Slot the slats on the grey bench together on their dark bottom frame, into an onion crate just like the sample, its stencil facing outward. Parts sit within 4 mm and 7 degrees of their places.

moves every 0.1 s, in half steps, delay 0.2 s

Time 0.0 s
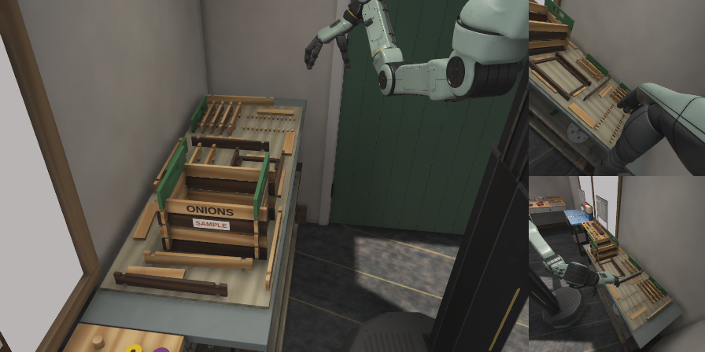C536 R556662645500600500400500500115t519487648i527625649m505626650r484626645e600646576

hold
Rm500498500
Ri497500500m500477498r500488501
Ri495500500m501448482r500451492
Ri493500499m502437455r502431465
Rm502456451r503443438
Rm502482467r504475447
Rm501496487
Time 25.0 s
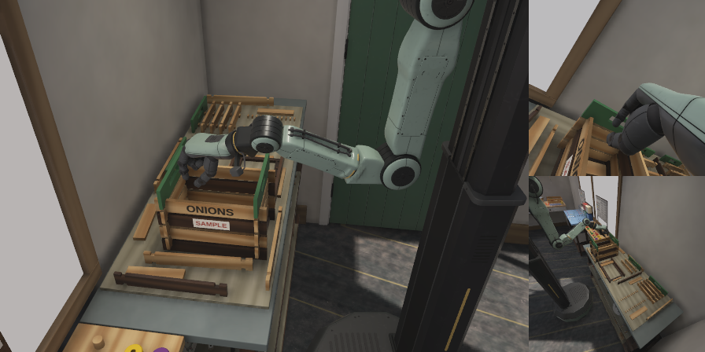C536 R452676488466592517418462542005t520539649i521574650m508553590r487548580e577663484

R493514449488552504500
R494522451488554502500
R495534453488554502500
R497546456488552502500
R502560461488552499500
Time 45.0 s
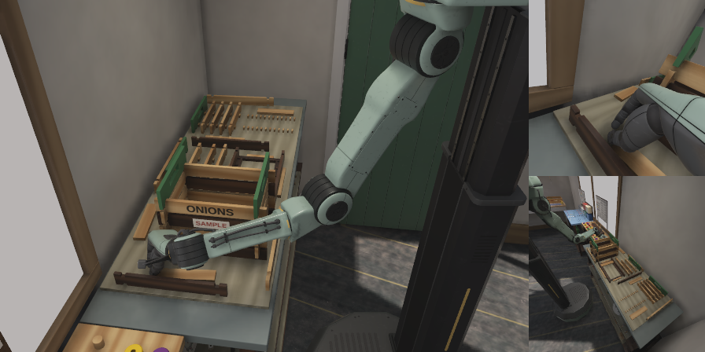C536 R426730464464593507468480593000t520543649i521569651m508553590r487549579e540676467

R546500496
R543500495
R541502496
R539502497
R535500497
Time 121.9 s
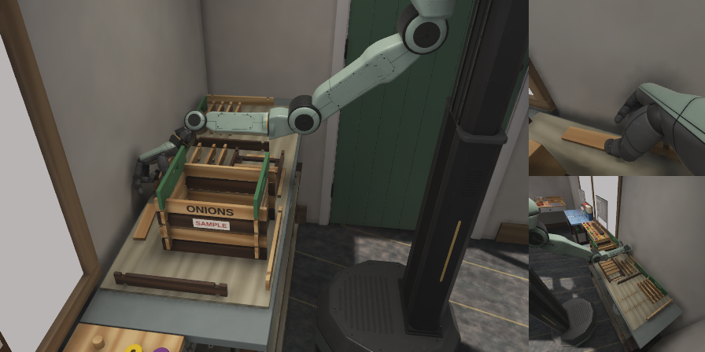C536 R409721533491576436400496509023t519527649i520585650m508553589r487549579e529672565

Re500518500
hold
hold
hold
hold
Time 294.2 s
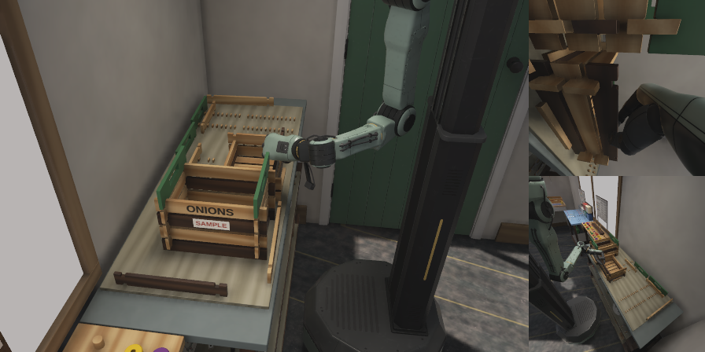C536 R509703562504556583402486514001t519541648i521570650m508553578r487545571e601675570

Rt501499500i500502500m500499506r500501505
R500498500t501499501m500500505r500501505
R500490500m500500503r500502505
R500480500m500500503r500502504
R500472500r500502503
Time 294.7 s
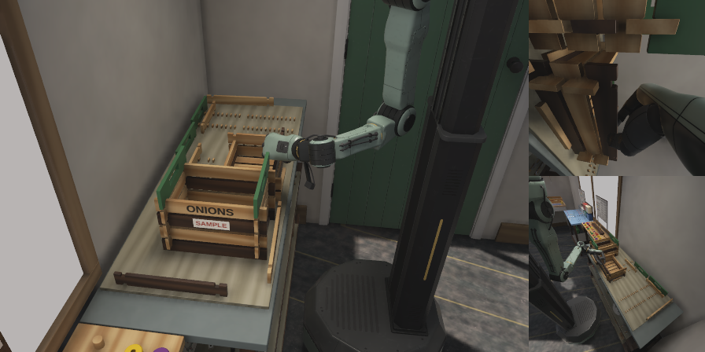C536 R509702562504556583402486514005t519539649i521573650m508553583r487547576e601675570

R497466499500498500500m500500503r500501502
R485460486496490498500m500500503
R471454469489480495500
R458440456484470494500m500500503
R448428449479462495500
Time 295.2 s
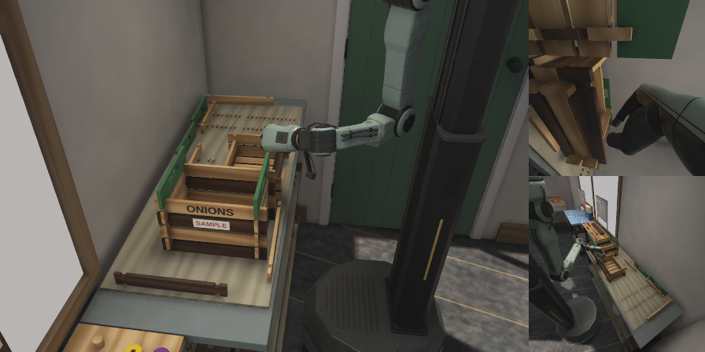C536 R505692558498559580401488506005t519539649i521574650m508552588r487548579e600675568

R441426439478458493500
R439432433480458489500
R433442424487462485500
R431456417495466482500
R432474411505470479500
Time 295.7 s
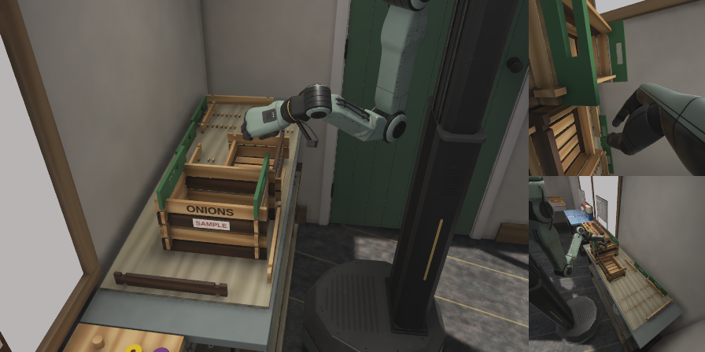C536 R488674540478573564404497471005t519539649i521574650m508552590r487548579e587676558

R436488410513476477500
R440498405514480478500
R441506397512480482500
R446510394504482488500
R452512392495484493500
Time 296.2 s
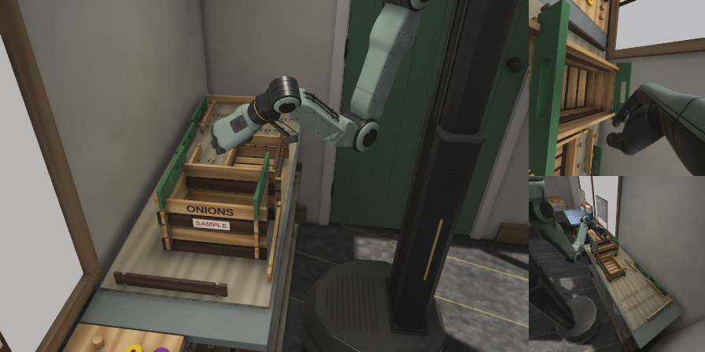C536 R471671514478571567415520451005t519539649i521574650m508552590r487548579e562669537

R456518394486486497500
R459522397478486500500
R458528400472486498500
R456536401467486494500
R455550410465482488500
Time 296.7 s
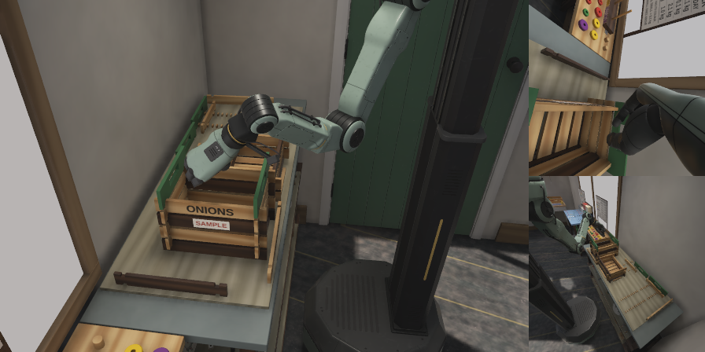C536 R458676484474579555423517438005t519539649i521574650m508552590r487548579e551661525

R454564422467478484500
R457578437470472484500
R461588447474466486500
R468590457480464492500
R472584463483464497500
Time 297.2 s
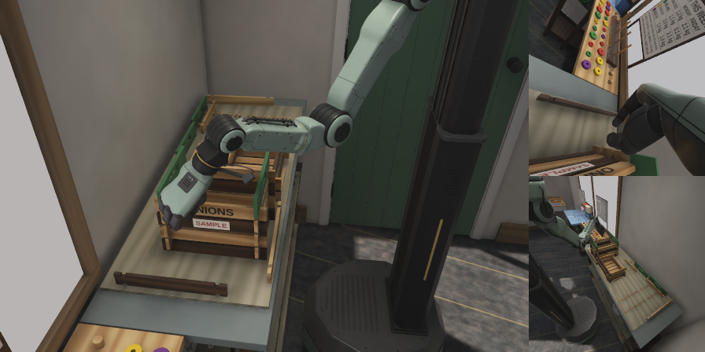C536 R445698460477594525445509417005t519539649i521574650m508552590r487548579e541654523

R475578467487466502500
R478568469491470504500
R482558474493474505500
R486546480493480505500
R492532488495486503500
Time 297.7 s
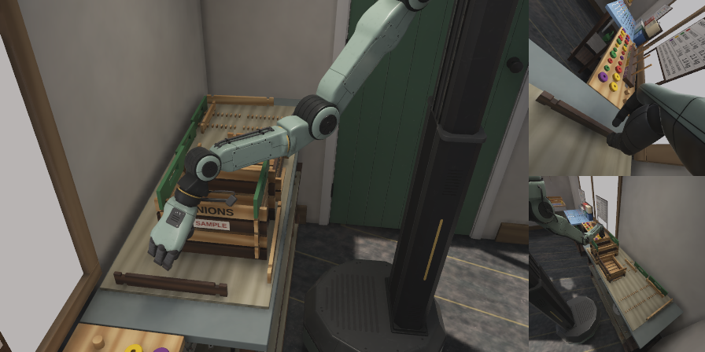C536 R439715451472595512469503405005t519539649i521574650m508552590r487548579e532647521

R498516497
hold
hold
hold
R500512500
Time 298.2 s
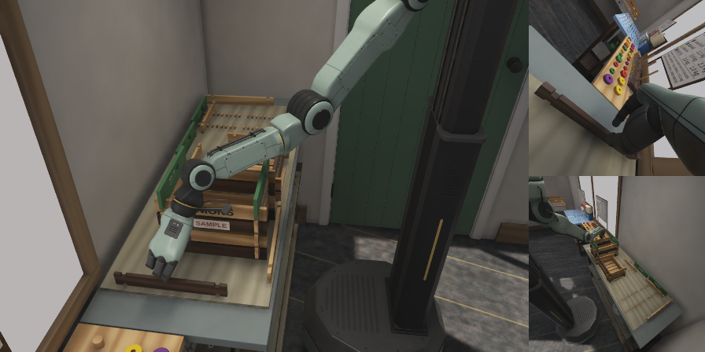C536 R438719449470595509475501403005t519539649i521574650m508552590r487548579e529644521

R500522500
R500526500
R500526500
R500522500
R500514500
